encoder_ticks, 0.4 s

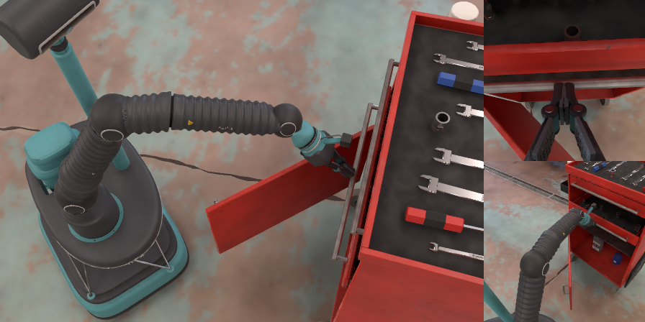R joints -58 24 80 -24 35 -146, 501 600 709, 55 44 -71, 62 -78 0, 0. Torso joints 103. Camera 898 93 1900, -42 23 -88, 56 83 -6
1389,2320,2958,1773,2450,389,0,103

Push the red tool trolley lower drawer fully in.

1391,2329,2946,1774,2451,385,0,103
